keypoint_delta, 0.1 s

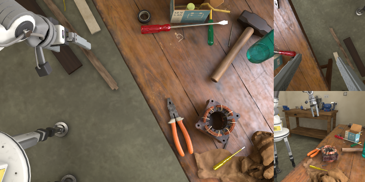R -179 692 227, 20 97 11, -98 20 -1, 80. Camera 1693, 0 99 15, 100 0 0

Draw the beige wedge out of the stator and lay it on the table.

R569520489527470534544505492
